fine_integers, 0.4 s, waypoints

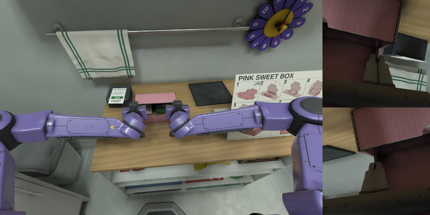R 565 -91 954, 90 -2 -44, 4 100 4, 2. L 567 87 953, 89 3 -45, -5 100 -4, 6. Base. Camera 128 -4 1441, 65 -4 -76, -5 -100 0
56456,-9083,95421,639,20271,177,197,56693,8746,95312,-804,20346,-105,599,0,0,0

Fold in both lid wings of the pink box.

56521,-9010,95496,567,20273,99,38,56670,8739,95295,-735,20332,-22,2599,-6,0,3
